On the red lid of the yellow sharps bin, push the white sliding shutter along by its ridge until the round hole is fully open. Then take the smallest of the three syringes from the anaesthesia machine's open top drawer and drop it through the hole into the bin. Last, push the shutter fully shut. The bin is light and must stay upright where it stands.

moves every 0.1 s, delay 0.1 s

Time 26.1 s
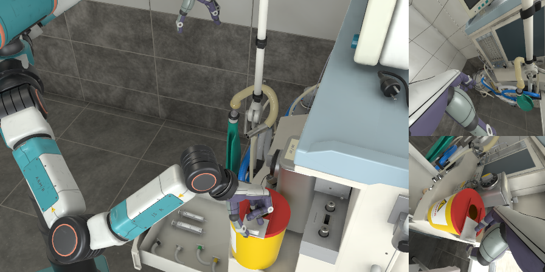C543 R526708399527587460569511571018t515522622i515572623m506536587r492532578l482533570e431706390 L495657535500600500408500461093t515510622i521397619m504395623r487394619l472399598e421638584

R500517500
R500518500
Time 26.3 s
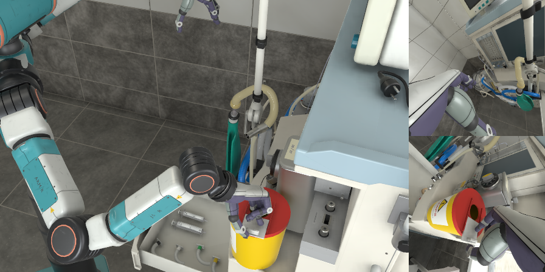C543 R526708399529587460569509571018t515522622i514572623m506536587r492532578l482533570e431707390 L494657535500600500408500461093t515510622i521397619m504395623r487394619l472399598e421638584

Ri501502499
Ri501502499
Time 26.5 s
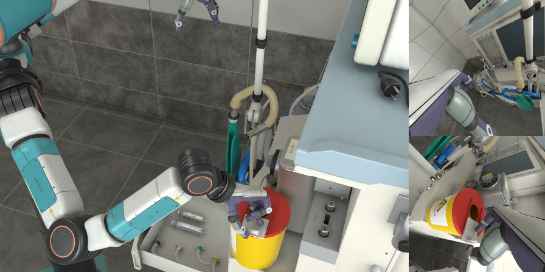C543 R526708399530587460570508571018t515522622i514572623m506536587r492532578l482533570e430708390 L494657535500600500408500461093t515510622i521397619m504395623r487394619l472399598e421638584

hold
R501518500i502503499
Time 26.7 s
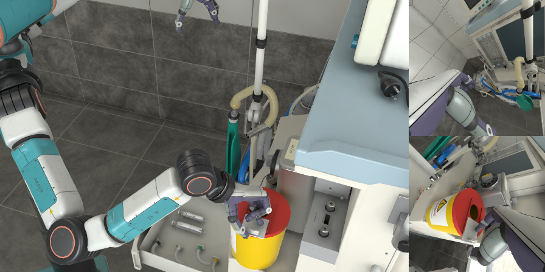C543 R526708399531587461570508571018t515522622i514572623m506536587r492532578l482533570e430708390 L494657535500600500408500461093t515510622i521397619m504395623r487394619l472399598e421638584

R502521503
R503524507
